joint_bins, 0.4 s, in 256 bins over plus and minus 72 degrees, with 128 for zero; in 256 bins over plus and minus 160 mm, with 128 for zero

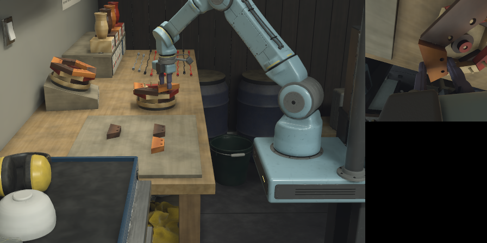R joints 33 37 -10 91 -12 62 -98, 479 -354 101, -3 -2 -100, 61 -80 -1, 37. Torso joints 498. Camera 429 1436 603, 0 -94 -34, -100 0 0

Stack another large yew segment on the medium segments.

128 129 128 129 129 125 129 0 128
